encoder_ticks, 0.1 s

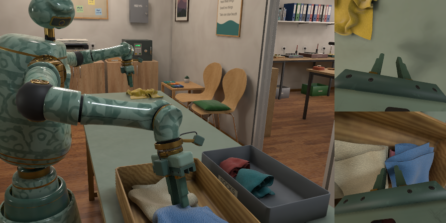R joints 101 96 -99 92 98 -86 3, 397 -665 54, 13 -28 -95, 34 -89 31, 23. L joints 81 71 -58 88 116 -116 52, 524 501 121, 14 7 -99, 0 -100 -7, 34. Torso joints 247. Base. Camera 148 -1268 469, 32 91 -28, 95 -32 2
3202,3142,920,3090,3165,1074,2084,23,2965,2860,1385,3054,3364,726,2642,34,247,0,0,2048

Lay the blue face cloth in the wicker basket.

3203,3142,921,3088,3166,1072,2082,17,2965,2860,1385,3054,3364,726,2642,34,247,0,0,2048
